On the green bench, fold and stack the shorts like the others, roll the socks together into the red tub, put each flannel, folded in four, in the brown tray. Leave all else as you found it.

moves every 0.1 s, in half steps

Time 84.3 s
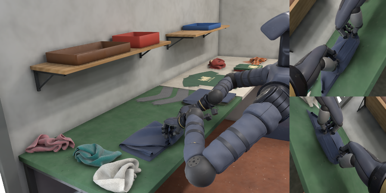C519 R541653567472594519404472493000t515556617i523558626m503557625r487551622l472553609e618616631 L525653542472594519543530415000t514447618i522439627m502442626r487450622l473448609e539629432

R502502498t501494503i498492497m501498499r500506500l500506500 Lt502503501i499512496m502504497r500494500l500495500
R509504496498500498500t500471507i498509499m500510500r500514500l499516500 L505504495498500498500t501525506i500495499m502491499r500483501l500485500
R516508491497500493500t501463508i498515500m500514500r500518500l500517499 L515506489495500495500t501534506i499488499m502485499r500481500l500482499
R519508488496500491500t501458507i498516499m501516499r500514500l500514500 L520508486495500493500t501537505i499485498m501483499r500485499l500484500
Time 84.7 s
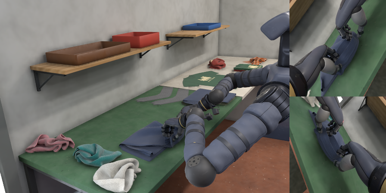C519 R544654566474595517403475493025t515528624i521569625m503567625r487568622l472569609e619616631 L527653540474595517544527414025t515472624i521432626m504432625r487432622l472432610e539629432

R520508486495500493500t500482502i500509500m501509500r500509500l501508500 L519508488496500491500t500518501i499490499m500491500
R517508487495500493500t500497500i500502500m501503500 L517508487494500490500t500503500i500498500m500498500l500496500e494486499
R517508489494500492500t500505500 L519508488494500492500t500496500m500502500r500499500e492486500
R519508488494500490500i500498500 L519508488494500492500t500496500
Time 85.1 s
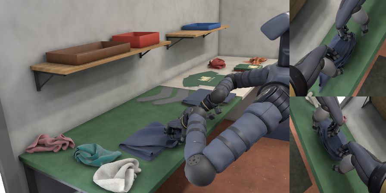C519 R548655563480597513402480494038t515520625i521573625m504573625r487573622l472574610e619617631 L531655537480597513545521413039t515481625i521427626m504427625r487427621l472425609e539627431

R519508488496500491500i500499500 L519508490495500493500
R517506487495500493500e496490501 L517506489495500493500
R517508487494500492500 L517508487494500490500
R519506488494500492500 L517506487494500490500
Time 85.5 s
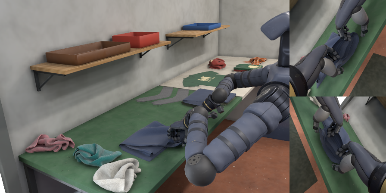C519 R552656560486598510401486495037t515521625i521573625m504573625r487573622l473574610e618617631 L535656535486599509547515413037t515479624i521427626m504427625r487427621l472425609e539627430

R519504488495500493500 L517504487495500493500
R519502488495500493500 L519502488495500493500
R517502487494500490500 L519502488494500492500
R517504487494500490500 L519502488494500492500
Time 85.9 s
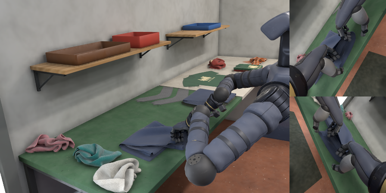C519 R556656558492599506400492495037t515521625i521573625m504573625r487573622l473574610e618617630 L539656532491599505547509412037t515479624i521427626m504427625r487427622l472425609e539626430

R517504489495500493500 L517502489495500493500
R512502494 L510502494
L505502497498500498500
R500502500
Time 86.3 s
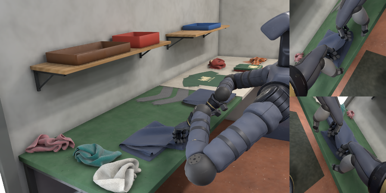C519 R558656556494600504400494495037t515521625i521573625m504573625r487573622l473574610e618617630 L541656531494600504548506412037t515479624i521427626m504427625r487427622l472425609e539625429

hold
hold
hold
R506478501t500499500i500501500m500501500r500501500l500502500 L501478496t500501500i500499500m500499500r500498500l500498500
R510454502t500497500i500503500m500503500r500503500l500504500 L500454490t500503500i500497500m500497500r500497500l500496500
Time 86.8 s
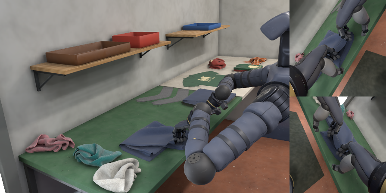C519 R559653557494600504400494495037t515521625i521573625m504573625r487574622l472575610e618617630 L541653530494600504547506412038t515480624i521427626m504427625r487426622l472424609e538625429

R511446507498502500500e493458511 L497446485500498500500r500497500
R509450514498504498500t500496500i500504500m500503500r500504500l500504500 L491450486500496498500t500503500i500496500m500496500r500497500l500497500
R500454527498510498500m500502500 L474454488498492498500t500503500r500497500l501498500
R489456539497514495500t500496500i500503500m500503500r500503500l500503500 L456456488497490495500t500503500i500497500m500497500r500497500l501497500
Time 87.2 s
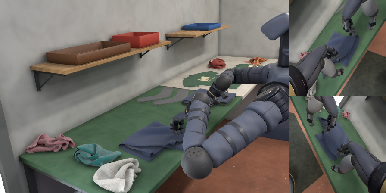C519 R560642561495600503400495501045t515517625i521577625m504577625r487578622l472580610e618610633 L537642527495600503551505414046t515483624i521423626m504423625r487422622l472420610e536619428

R479458557497516495500i500503500m500503500r500503500l500503500 L435460490497488495500t500503500i500497500m500497500r500497500l500497500
R470460569497518495500t500497500i500503500m500504500r500503500 L418460492497488495500t500503500i500497500m500497500r500497500l500497500
R465466576497518495500t500496500i500503500m500504500r500504500l500503499 L406464491497488495500t500504500i500496500m500497500r500496500l500497500
R460472579497518497500i500503500l500503499 L401470492499486496500t500504500m500497500l500497500
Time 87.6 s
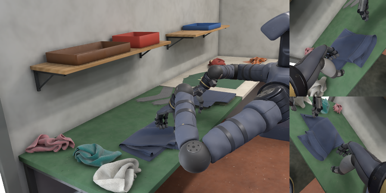C519 R553633575499600501401499514053t515513625i521581625m504581625r487582622l472583609e623604637 L519633525499600501559501419053t515487624i521419626m504419625r487418622l472416610e534614428

R461478575497520497500t500497500i500503500m500503500r500503500l500503500 L406480491498486498500i500497500m500497500r500497500l500497500
R464484570498520498500t500497500i500503500r500503500 L414486489498486498500t500503500i500498500m500497500r500497500
R468490562500518500500m500502500r500502500l500502500e507480506 L419490488500486500500i500498500l500498500e492482508
R469492557500518500500t500498500i500502500m500502500r500502500 L425492489500488500500t500502500i500498500m500498500
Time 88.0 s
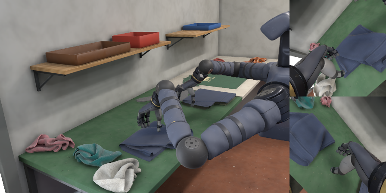C519 R545630590500600500404501527059t515510625i521584625m504584625r487585622l472586609e626601639 L501630523501600500567500425059t515490624i521416626m504416625r487415622l472413610e532611430

R470494551500516500500 L430494491500490502500
R473498547500514500500t500499500l500501500 L434498491500490502500t500502500r500499500l500499500
R473500545502514502500t500499500i500501500 L438500492500490502500t500501500i500499500m500499500
R477500540502514502500 L446500494502492500500
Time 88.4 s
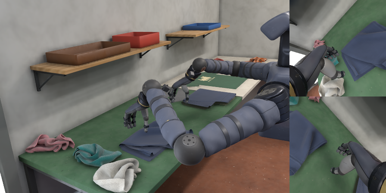C519 R539629600500600500407500538061t515509625i521585625m504585625r487586622l472588609e626600639 L487629521501600500572499430062t515492625i521415626m504415625r487414621l472412609e531610433

R485500523 L468500497
L488502497500498502500
L500502498
hold
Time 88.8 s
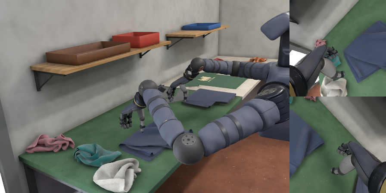C519 R538629602500600500408500540062t515508625i521585625m504585625r487586622l472588609e625600638 L485629520500600500573500431062t515492624i521415626m504414625r487414621l472412609e530610434

hold
hold
R478510489500502498500 L494510517
R454516475498504498500 L486516536498502498500
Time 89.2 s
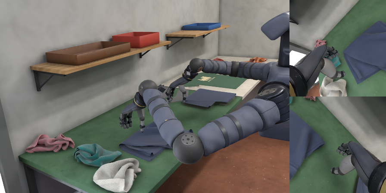C519 R535629600501600500409501540062t515508625i521585625m504585625r487586622l472588609e623600638 L484630523500600500573500431062t515492624i521415626m504414625r487414621l472412609e530610435

R440524468498506498500 L479524547
R435532469499508496500 L477530548498502498500
R432538473499508496500 L477536548497502497500
R430542474498508498500e439502453 L475542550497502497500
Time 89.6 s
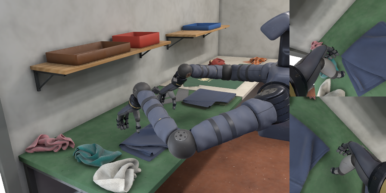C519 R521636594504600498411504545062t515508625i521585625m504585625r487586622l472588609e610602629 L479636533503600498571496430062t515492624i521415626m504414625r487414621l472412609e527612446

R429548478498508498500 L472546551498504498500
R430550482498508498500 L471550549498504500500
R439552486 L472552543
R446550492 L474550535500500500500
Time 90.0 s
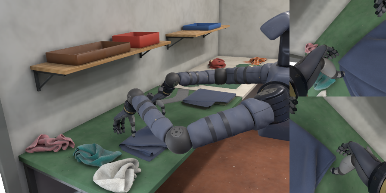C519 R509645590506600497413507549062t515508625i521585625m504585625r487586622l472588609e599605618 L473645542504600496570495429062t515492624i521415626m504414625r487414621l472412609e526615458

R456550496 L477550530
R463546500 L480546524
R477530501 L489530514
R492512500
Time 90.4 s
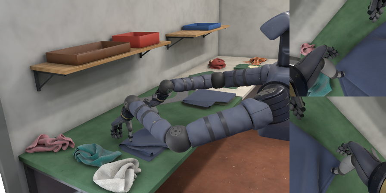C519 R500654590506600497413506549062t515508625i521585625m504585625r487586622l472588609e594608612 L469654547505600496570494429062t515492624i521415626m504414625r487414621l472412609e526617464

hold
hold
hold
hold
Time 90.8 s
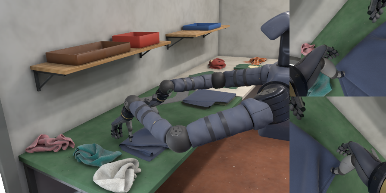C519 R501654590505600497413506549062t515508625i521585625m504585625r487586622l472588609e594608612 L469654547504600496570495429062t515492624i521415626m504414625r487414621l472412609e527617464

R500510500 L502510502
R502516500 L505516503
R502520500 L509520504
R502520500 L507518504
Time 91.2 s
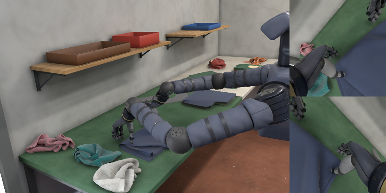C519 R501657590505600497413506549062t515508625i521585625m504585625r487586622l472588609e595610612 L470657547504600496570495429062t515492624i521415626m504414625r487414621l472412609e527619464

L503514503
hold
hold
hold
R500504500 L502504500
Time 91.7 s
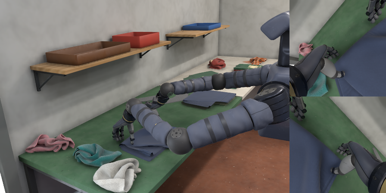C519 R501657590505600497413506549062t515508625i521585625m504585625r487586622l472588609e595610612 L471658548504600496570495429062t515492624i521415626m504414625r487414621l472412609e527619464

R500510500 L502508500
R500514500 L500512500
R500514500 L498514500
R500512500 L500514500
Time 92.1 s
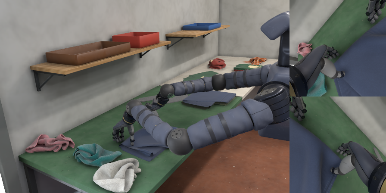C519 R501659590505600497413506549061t515509625i521585625m504585625r487586622l472588609e595611612 L471660548504600497570495429062t515492624i521415626m504414625r487414621l472412609e528620464

R500510500 L500514500
L500514500
hold
R500510500 L500514498
hold
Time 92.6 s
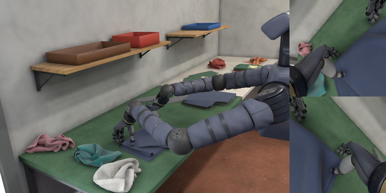C519 R501660590505600497413506549061t515509625i521585625m504585625r487586622l472588609e595612611 L471660548504600496570494429062t514492624i521415626m504414625r487414621l472412609e528620465

R500512500t501499499 Lt501500500
hold
Rt501503500i500498500m500499500r500494500l500494500 L500512498t501497500i500501500m500501500r500505500l500506500
R502510498t501511500i500494500m500497500 Lt501488500i500505500m500503500
R503510497t500503501i500499500m500499500 L503512497t500495500i500504500m500505500l500503499
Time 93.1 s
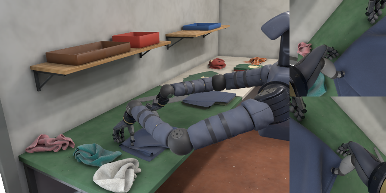C519 R501660590505600497413506549058t514510624i521583625m504584625r487581622l472583609e595612611 L471660548504600496570494429060t515490624i521416626m504415625r487418622l472417610e528620465

R503512497t501517499i500493500m500496500r500497500l500498500 L503512497t501498500i500500499m500501500r500503500l500501499
R502512498t501503500i500497500 L501512496t501486499i500506500m500504500r500503500l500503500
R504512501t501503500i500496500m500495500 L501512496t501497500i500504500l500502500
R504512501t502497500i500496500m500495500r500497500l500497500 L503512497t501495500i500505500m500505500r500504500l500504500
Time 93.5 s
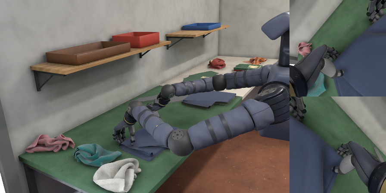C519 R502660589505600497413506549049t514515624i521578625m504580625r487579622l472581609e595612612 L472660547504600496570494429049t514485624i521422625m504420625r487421622l472420609e528621463

R502512498m500495500 L501512496t501502500i500503500m500505500
R502512498i500495500m500495500r500495500l500495500 L503514497i500505500m500505500r500505500l500505500
R505512497t501502500i500499500m499500500r500495500l500495500 L503514495m500505500
R505512497t502521497i500490498m500496499r500495500l500495500 L503514495t501482498i500509499m500504499r500504500l500504500
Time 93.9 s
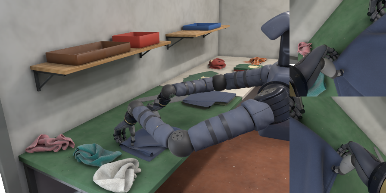C519 R503660589505600497413506549043t515516624i521574625m504575625r487574622l472576609e596612612 L472660546504600496570495429043t515484624i521426625m504426625r487426622l472424609e528621462

R505512497t504537490i499481496m500491498r500496500l500496500 L503514495t503465491i499517496m500508498r500504500l500504500
R505512497t505544483i499476493m501487496r500497500 L503514495t505454483i499523493m500511497r500504500
R502514498t505535484i499480493m500487497r500495500l501495500 L501514496t505461483i499522493m500512497r500505500l500505500
R502512500t503523489i500482494m500489498r500492500l501492500 L501512496t503476488i500517494m500511497r500507500l501507500
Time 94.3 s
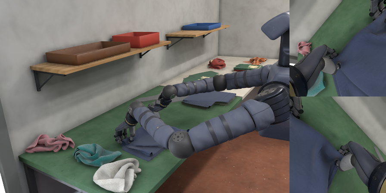C519 R504660588505600497413506549004t517544618i520562623m504565622r487570622l472571609e596613613 L473660546504600497570495429004t517456618i520438623m504435623r487431622l472429609e528621461

R504510499r500492499 L503512495i500518494m500510498r500507500l501508500
R504512499t503523488i500480493m500491498r500492499l500494500 L504514493t503478488i500520493m500510497r500507500l500506500
R505512497i499479492m500490497r500493499l500495500 Lt503477487i499521493m501511497r500505500l500505500
R507514497t503525486i499477491l500495500 L503514495t503476486i498522492r500504500
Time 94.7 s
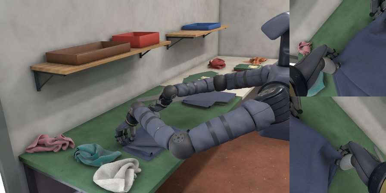C519 R505660588504600497413505549002t518544619i521562624m504562624r487562622l473563609e597613613 L474660545503600497570496429003t517455619i522438624m504437624r487439622l472437609e528622460

R507514497m501490496r501495500 L504514493t503475486m501511496r500503500l500503500
R507514497t502527485i497477491m501489496r501495500l500497500 L504516493t503474485i499523491m500512496r500503500
R505514495t500528484 L504518493l500502500
R505512495m500489496r500495499l500498500 L504518491t504473485i502524491r500502500l500502500
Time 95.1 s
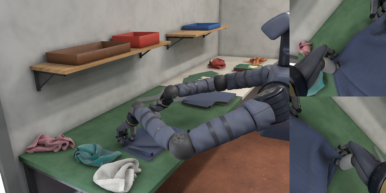C519 R506660587504600497413505549001t521544620i529560625m505560624r488560623l473559609e597613614 L475660545503600498570496429002t517455619i519438624m504439624r487442622l472440609e528622459

R505514497t500529483i491477490m500488495r500495499l500498500 L504518491t504473484m501512495r500502500
R505514497 Li498525490m501513495l500502500
Ri494475489r500495499 Lt501471483i490522491m500514494r500503499l500502500
Ri503474489l500499500 L502518498
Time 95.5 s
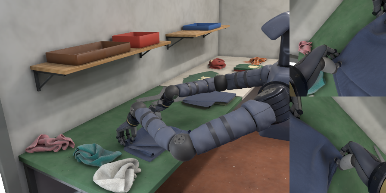C519 R506660586504600497413505549000t519546619i516561625m504558624r487557623l472557609e597613614 L475660544503600498570496429002t519455620i524438625m504439625r487444622l472442609e529622458

Rt502528484 Lt502471483i496526489
Ri502473489 Lm502513495l500501500
Rm501489495 L497516495i503527489
Rt500528483i500472488m501488495r501497499l500499500 Li500528488r501502500
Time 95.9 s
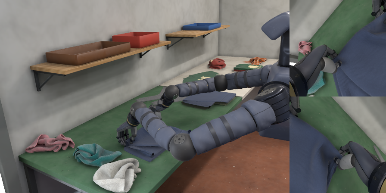C519 R506660587504600497413505549000t522546620i521562626m504559624r487556623l472556609e598613614 L475660544503600497570496429001t520454620i521438626m505440625r487445621l472444609e529622458

Rt500529482r501496499 Lt501471482i499528488l500501500
Ri498472488 Lm500514493
R500504500l500499500 L502506498r500501500
R500484498 L503488497
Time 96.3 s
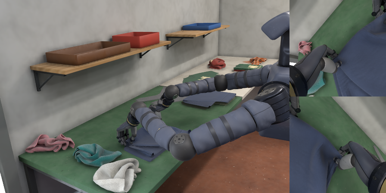C519 R507660587505600497413505549000t522545620i521561626m505558625r487555623l472555609e598613614 L475660544504600497570495429000t520454620i520438626m505441625r488447622l472445609e529622458

R500466498t499530482i498471487m500488494r500497499l500499500 L503470495
R502452498r500497499 L507454495m500513494
R505448497 L511448496t501470482i500528488l501501500
R507448497t499531481m500488495l500499500 L510448494r500501500
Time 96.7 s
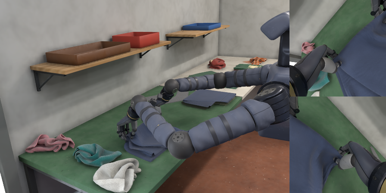C519 R507651586505600497413506549000t522545620i522561626m504557625r487553622l472554609e597609615 L477651543504600497570495429000t520454620i520438626m504441625r488447622l472445609e527619457

R507448495 L510448492i500529488m500513494
R510446492 L512446490m500514494l500501500
R517442489i497470487m501488494r500498499e496460507 L519444490t502469481i500530487r500501500
R523440487t499532481l500499500 L523440487r500502500l500501500
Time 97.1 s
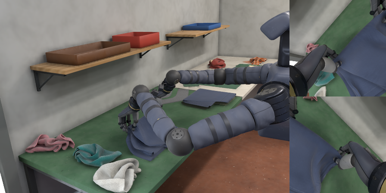C519 R509639585505600497413506549000t522545621i522561627m503556625r487553622l472553609e597603616 L479639541504600497570495429000t520455621i520438627m503442626r488448622l473446609e526615455

R526438483t499532480 L526436483t502468480i499530486m502514493l500501500
R529436480t499533480i497470486m501487494r500497500 L527436481l500501500
R531436480i497469486 L529436480
R531434480l501499500 L529434480
